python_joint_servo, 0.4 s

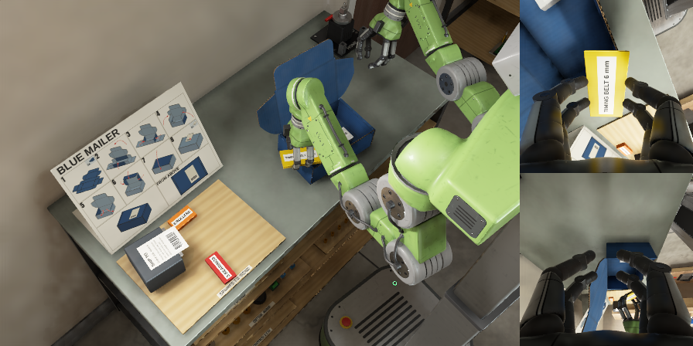R joints 14 17 64 34 100 -165 -108, 582 -224 191, 1 38 -93, -100 0 -1, 29, tips 18 -23 147, 18 23 146, -18 23 146, -18 -23 147. L joints -8 -24 88 50 63 -153 44, 469 144 123, -1 1 -100, -88 47 1, 52, tips 19 34 146, 18 -34 146, -18 -33 146, -18 34 146. Torso joints 741. Base. Camera -160 756 1338, 44 -33 -83, -60 -80 0
right.servo_j([0.239, 0.302, 1.113, 0.602, 1.740, -2.874, -1.880])
right.gripper.move(0.029)
right.move_thumb(0.018, -0.023, 0.147)
right.move_index(0.018, 0.023, 0.146)
right.move_middle(-0.018, 0.023, 0.146)
right.move_ring(-0.018, -0.023, 0.147)
left.servo_j([-0.144, -0.417, 1.541, 0.871, 1.108, -2.666, 0.774])
left.gripper.move(0.052)
left.move_thumb(0.019, 0.034, 0.146)
left.move_index(0.018, -0.034, 0.146)
left.move_middle(-0.018, -0.033, 0.146)
left.move_ring(-0.018, 0.034, 0.146)
torso.move(0.741)
base.move(0.000, 0.000, 0.000)

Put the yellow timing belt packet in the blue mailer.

right.servo_j([0.239, 0.299, 1.114, 0.604, 1.740, -2.874, -1.880])
right.gripper.move(0.030)
right.move_thumb(0.018, -0.023, 0.146)
right.move_index(0.018, 0.023, 0.145)
right.move_middle(-0.018, 0.023, 0.147)
right.move_ring(-0.018, -0.023, 0.146)
left.servo_j([-0.336, -0.170, 1.343, 0.711, 0.913, -2.409, 1.226])
left.gripper.move(0.036)
left.move_thumb(0.019, 0.021, 0.143)
left.move_index(0.018, -0.015, 0.142)
left.move_middle(-0.018, -0.015, 0.142)
left.move_ring(-0.018, 0.015, 0.142)
